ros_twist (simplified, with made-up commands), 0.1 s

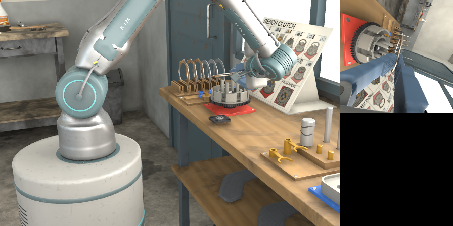R 536 4 129, 17 94 -30, 6 30 95, 2. Base. Camera -291 -1059 437, 46 83 -31, 87 -49 -3

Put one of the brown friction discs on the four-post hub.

twist: {linear: {x: 0.006, y: 0.009, z: -0.021}, angular: {x: -0.09, y: -0.01, z: 0.00}}
gripper: {position: 0.000}
cmd_vel: {linear: {x: 0.000, y: 0.000}, angular: {z: 0.00}}
